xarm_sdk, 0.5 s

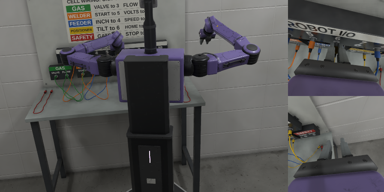R 581 -285 1108, 69 17 -71, 24 -97 0, 30. L 573 304 1032, 68 16 -72, 23 -97 0, 14. Base. Camera -1446 -210 1628, 90 16 -41, 15 -99 -6
right.set_servo_cartesian([581.2, -284.8, 1107.8, -180.0, -45.0, 14.0])
right.set_gripper_position(273)
left.set_servo_cartesian([573.4, 304.1, 1031.7, -180.0, -44.2, 13.3])
left.set_gripper_position(128)
base.move(0.0, 0.0, 0.0)

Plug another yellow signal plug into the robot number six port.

right.set_servo_cartesian([583.3, -285.0, 1106.5, -179.9, -44.9, 14.0])
left.set_servo_cartesian([576.6, 304.4, 1031.6, -180.1, -44.8, 13.2])
left.set_gripper_position(1)
base.move(-0.1, 0.0, 0.0)
